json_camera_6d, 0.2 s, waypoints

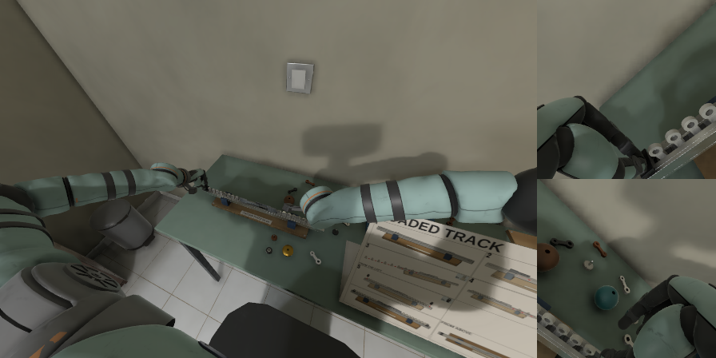R 155 114 566, 4 68 73, 49 -65 58, 14, tips 13 20 104, 13 58 105, 5 37 62. L -258 28 727, 12 61 79, -25 78 -57, 0, tips 13 -33 104, 14 -44 105, 6 -38 53. Base. Head 23 41. Camera 612, -4 -69 -73
{"right": {"position": [0.155, 0.114, 0.566], "rotation": [-0.871, -0.335, 0.360, 0.491, -0.647, 0.584], "gripper": 0.014, "thumb": [0.013, 0.020, 0.104], "index": [0.013, 0.058, 0.105], "middle": [0.005, 0.037, 0.062]}, "left": {"position": [-0.258, 0.028, 0.727], "rotation": [0.960, 0.135, -0.245, -0.255, 0.783, -0.568], "gripper": 0.000, "thumb": [0.013, -0.033, 0.104], "index": [0.014, -0.044, 0.105], "middle": [0.006, -0.038, 0.053]}, "base": [0.000, 0.000, 0.000], "head": [0.400, 0.716]}

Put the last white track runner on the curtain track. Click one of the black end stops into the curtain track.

{"right": {"position": [0.155, 0.114, 0.566], "rotation": [-0.871, -0.341, 0.353, 0.490, -0.647, 0.584], "gripper": 0.014, "thumb": [0.013, 0.021, 0.104], "index": [0.013, 0.058, 0.105], "middle": [0.006, 0.036, 0.062]}, "left": {"position": [-0.258, 0.028, 0.727], "rotation": [0.959, 0.135, -0.249, -0.258, 0.779, -0.571], "gripper": 0.000, "thumb": [0.014, -0.040, 0.102], "index": [0.015, -0.038, 0.102], "middle": [0.006, -0.037, 0.054]}, "base": [0.000, 0.000, 0.000], "head": [0.399, 0.716]}
